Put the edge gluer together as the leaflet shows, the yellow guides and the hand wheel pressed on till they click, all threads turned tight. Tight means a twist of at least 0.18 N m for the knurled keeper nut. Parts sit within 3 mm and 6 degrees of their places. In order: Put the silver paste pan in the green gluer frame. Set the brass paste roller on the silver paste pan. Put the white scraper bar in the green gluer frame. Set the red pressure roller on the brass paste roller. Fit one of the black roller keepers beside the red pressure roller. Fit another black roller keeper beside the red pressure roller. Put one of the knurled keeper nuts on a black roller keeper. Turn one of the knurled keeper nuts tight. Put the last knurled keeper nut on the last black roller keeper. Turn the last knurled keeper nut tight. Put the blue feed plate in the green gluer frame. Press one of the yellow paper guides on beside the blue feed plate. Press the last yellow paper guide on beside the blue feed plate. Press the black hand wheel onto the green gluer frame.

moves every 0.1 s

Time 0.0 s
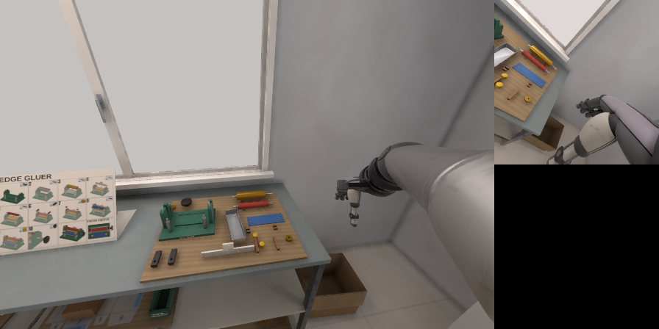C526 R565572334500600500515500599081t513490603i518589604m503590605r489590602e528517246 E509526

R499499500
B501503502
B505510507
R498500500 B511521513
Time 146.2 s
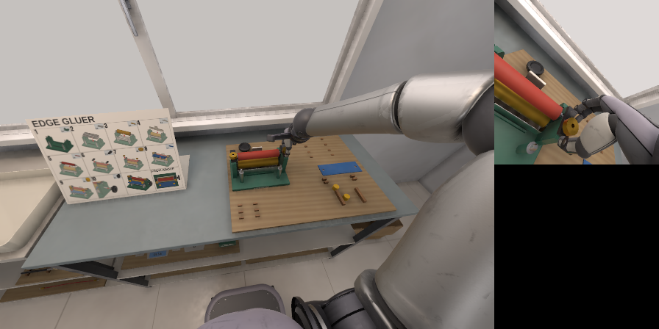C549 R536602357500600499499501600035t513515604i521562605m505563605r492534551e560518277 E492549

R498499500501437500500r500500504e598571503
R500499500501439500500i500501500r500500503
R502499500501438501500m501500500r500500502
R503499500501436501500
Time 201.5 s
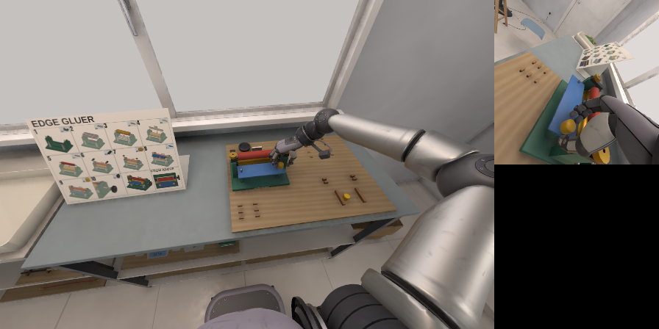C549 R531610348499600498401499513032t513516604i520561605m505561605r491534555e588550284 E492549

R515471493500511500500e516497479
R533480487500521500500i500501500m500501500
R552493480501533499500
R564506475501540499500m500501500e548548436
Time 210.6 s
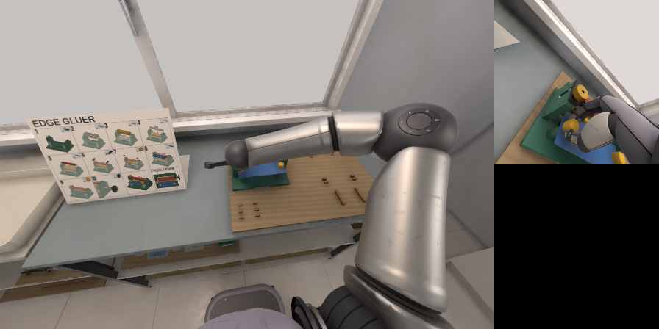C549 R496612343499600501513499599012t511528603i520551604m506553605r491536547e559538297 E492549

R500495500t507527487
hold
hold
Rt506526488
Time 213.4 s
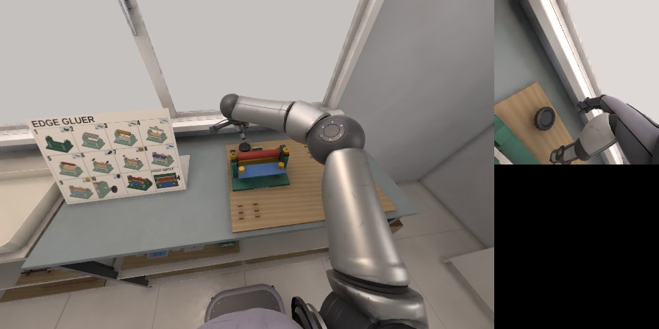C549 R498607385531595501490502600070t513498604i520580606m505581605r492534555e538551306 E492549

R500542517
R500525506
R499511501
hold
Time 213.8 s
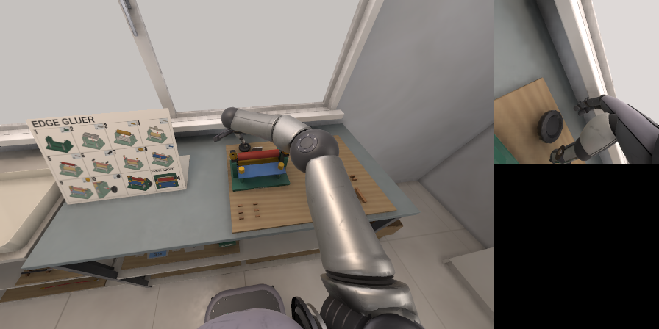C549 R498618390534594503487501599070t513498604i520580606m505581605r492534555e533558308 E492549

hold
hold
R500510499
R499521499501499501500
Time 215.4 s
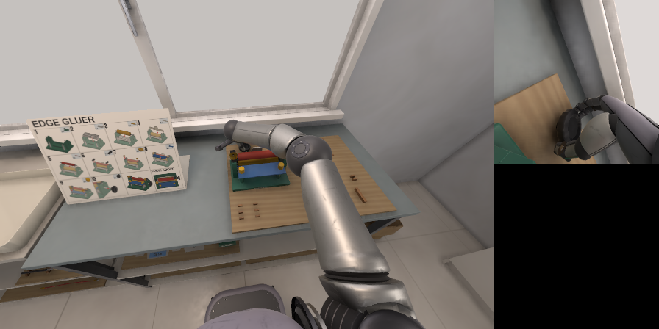C549 R498628390533594505486500599051t513507604i520572606m505571605r492534555e532562309 E492549

Rt503542487i498479497m500479494
hold
Rt503542486i498477496m499476494r500500498
Ri498477496r500500498
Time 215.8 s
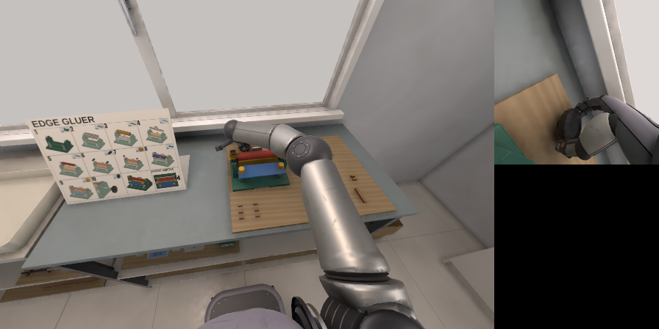C549 R498628390533594505486500599048t513510604i520571605m505571605r492534552e532562309 E492549

Rr500500498
hold
Rt503543485r500501498
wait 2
R500485498r500501498e504495500
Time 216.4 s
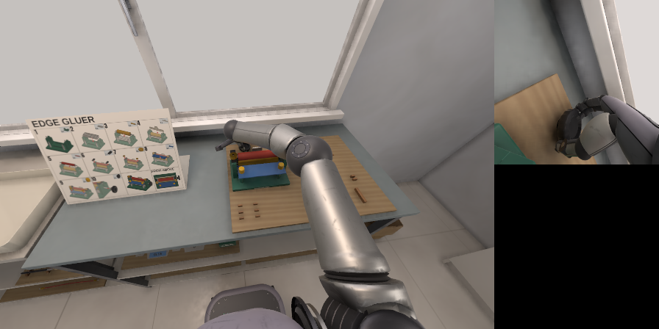C549 R498628390533594505486500599048t513509605i520570605m504570605r492535549e532562309 E492549

R503470497499501502500e512486497
R516452493497502512500e537474495
R533442487493503523500e565468488
R550439481491504536500e592474480
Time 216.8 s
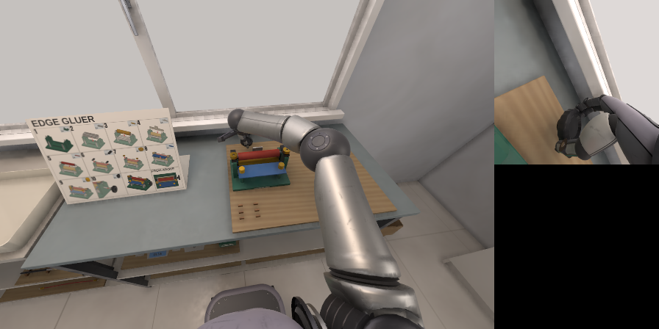C549 R502617388524597501488501599048t513509605i520570605m504570605r491536547e542556308 E492549

R562442476489504545500
R568451473488505550500
R570460473488505552500
R570472472488505552500
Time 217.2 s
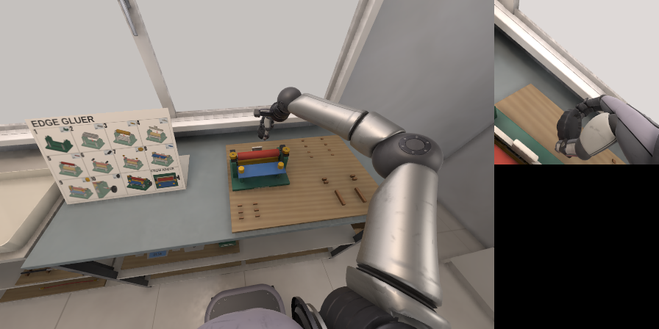C549 R519601380474596489491509599048t513509605i520570605m504570605r491536547e573554298 E492549

R569484472489505553500
R569501472489505553500
R568518473490505552500
R560541476492505545500
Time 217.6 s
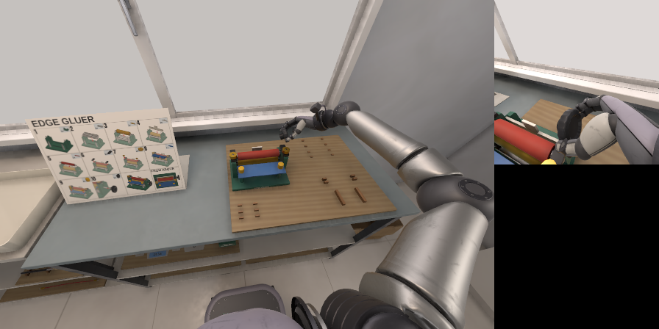C549 R539598371425564481489516598048t513509605i520570605m504570605r491536547e593568284 E492549

R549559481494505536500
R532563487497504524500
R517557493498502514500t502543485m501477493
R507537497
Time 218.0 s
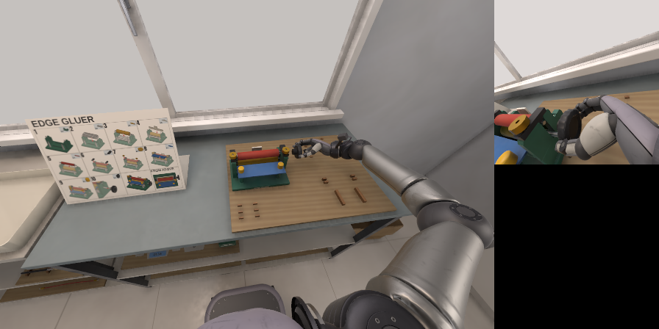C549 R552616366408535482488517598048t513509605i520570605m504570605r492536547e597579279 E492549

hold
R500506499
R499501499
hold
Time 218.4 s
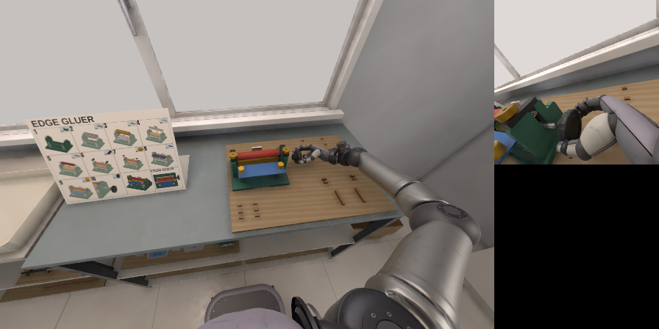C549 R552621366407533482487517598048t511509605i521569605m505570605r492536547e596581280 E492549

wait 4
Rt505543485
hold
hold
R492498498501498498500
R486497498501496497500e498502503
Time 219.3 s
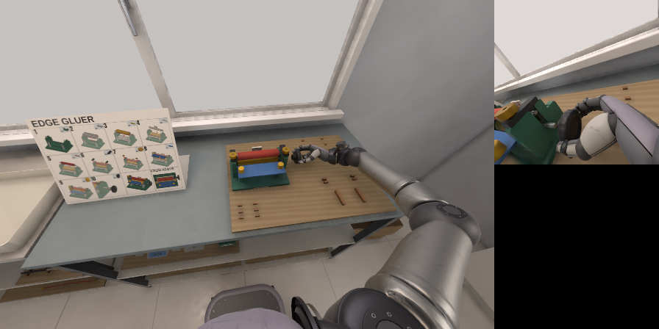C549 R551621366408534481486517598048t511509605i521569605m505570605r492536547e596581280 E492549

R482497497
R483498497t506543485
R488499497
R493499498
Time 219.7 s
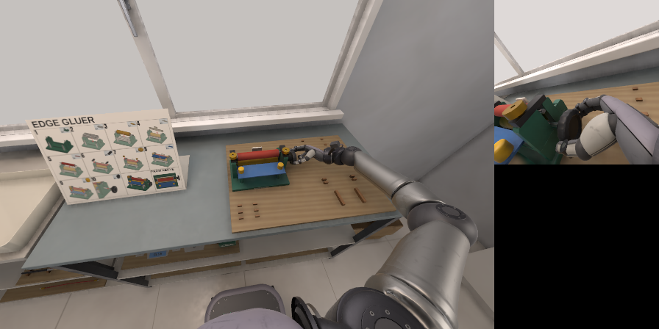C549 R547621365409536479484517597048t512509605i521569605m505570605r491536547e595582280 E492549

hold
hold
hold
R495498499t506544484
R491498498
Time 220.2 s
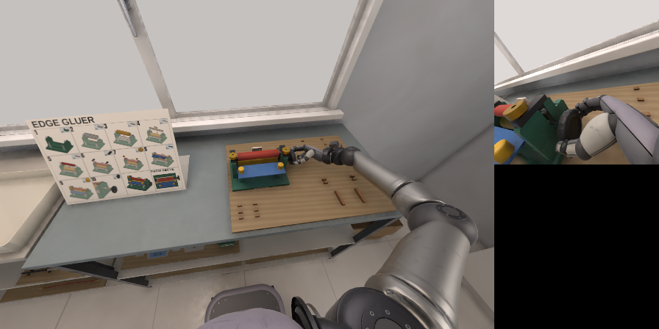C549 R546621365409536479484517597048t512509605i520569605m505570605r492536547e595582280 E492549

R488498498
R488498497
R490498498
R490498498
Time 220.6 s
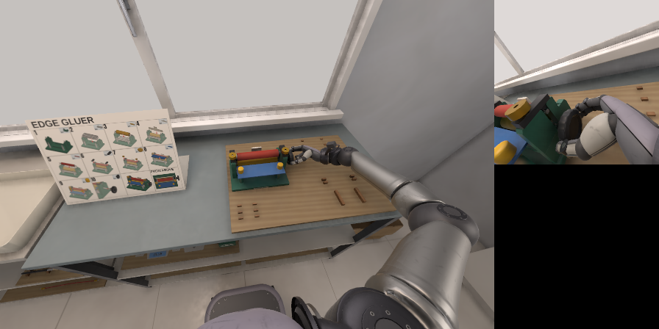C549 R544621365409536479485517597048t512509605i520569605m505570605r491536547e595582280 E492549

R490498498
R491498498
R495498498
R499498499t508544484
R503498499
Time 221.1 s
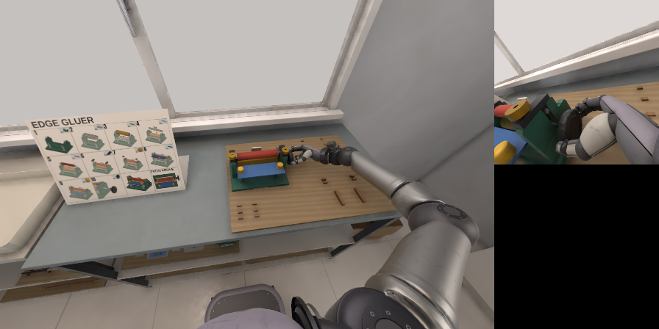C549 R544621365409536479484517597048t512509605i520569605m505570605r491536547e595582280 E492549

R506498500
R506497500
hold
hold
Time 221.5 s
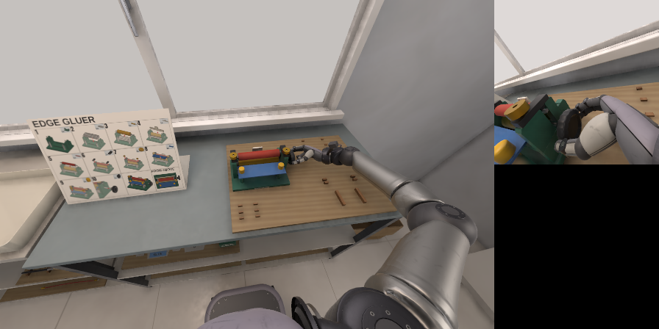C549 R546621365409536478484517597048t514509605i520570605m505570605r491536547e596582280 E492549

hold
hold
hold
hold
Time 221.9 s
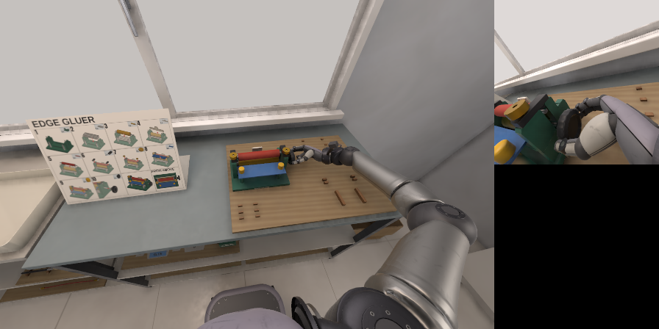C549 R546621365409536478483517597048t514509605i520570605m505570605r492536547e596582280 E492549

Rt502526495i498487499m500487498
Rt500502500i500499500m500499500
Rt500499500i500501500m500501500
Rt500498500i500502500m500502500
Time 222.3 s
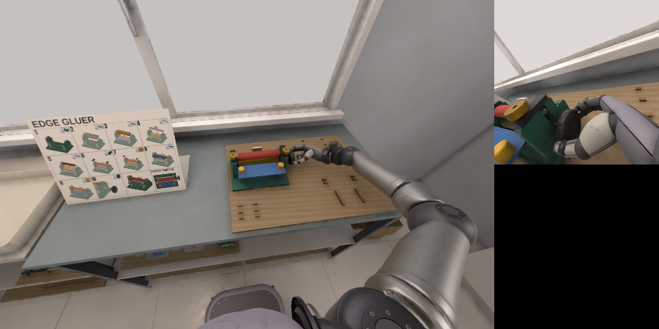C549 R546621365409536479484517597052t514507605i520572606m505572606r491536547e596582281 E492549

Rt500497500i500503500m500503500
R501499499t500492499i500507500m500506500r500499502
Rt499489499i500511499m500512499r500499504
Rt499493500i500506500m500508500r500499504
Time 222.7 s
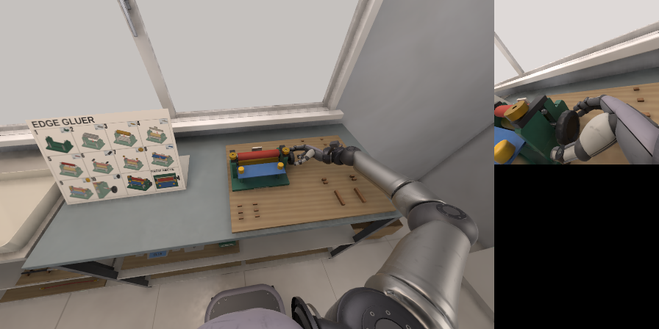C549 R547621365409536479484516597070t513498604i520581605m505581605r492535550e596582280 E492549

Rt499498500i500501500m500502500r500499505
Rm500497500r500499504
R504498500t500502500r500500504
R514496501r500500502
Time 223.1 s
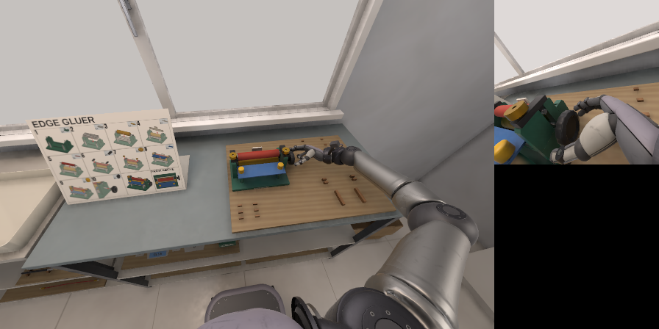C549 R547621365409536479484517597069t513498604i520580606m505580605r492534555e596582280 E492549

R526490503t500495500i500505500m500506500
R535483503
R538470501
R536454496
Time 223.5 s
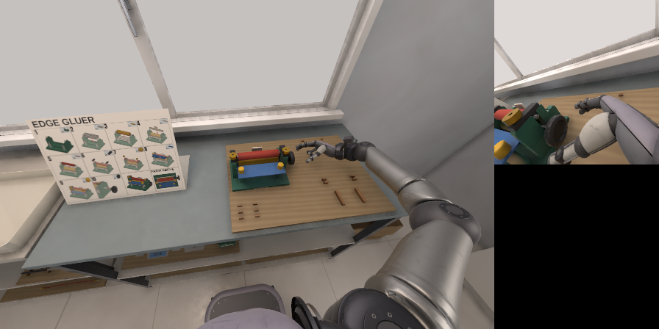C549 R558615366409536479484516597080t513493604i520585606m505585605r492534555e596580280 E492549

R531445493
R523447492
R515459493
R507475496
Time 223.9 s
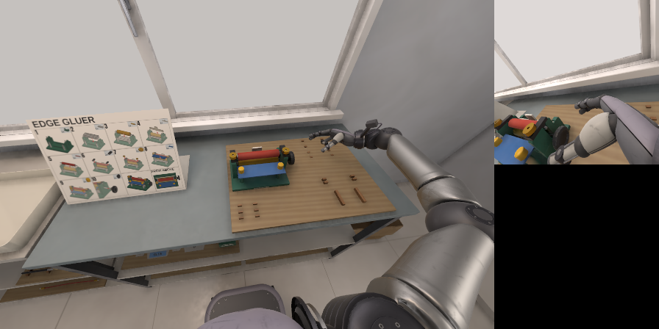C549 R566599364409536479484516597080t513493604i520585606m505586605r492534555e598575278 E492549

hold
R500496499
hold
hold
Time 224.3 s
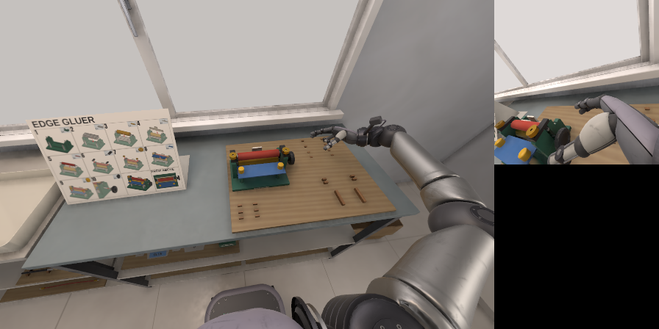C549 R566598364409536479484517597080t513493604i520585606m505586605r492534555e598574277 E492549

hold
hold
hold
hold
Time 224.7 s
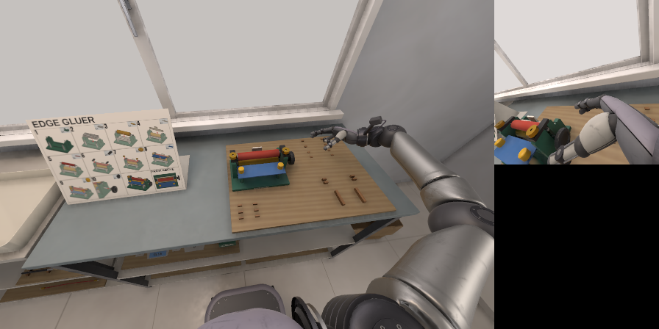C549 R566598364409536479484517597080t513493604i520585606m505586605r492534555e598575277 E492549

hold
hold
hold
hold
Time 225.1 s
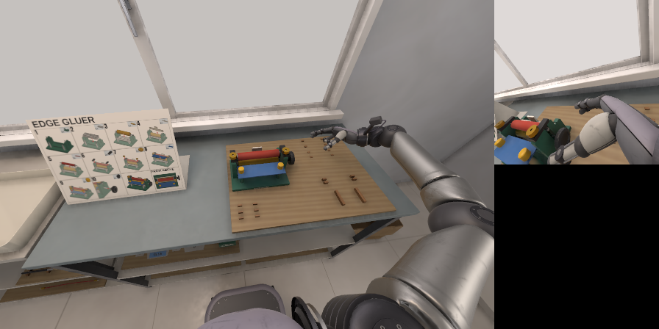C549 R566598364409536479484517597080t513493604i520585606m505586605r492534555e598575277 E492549

done
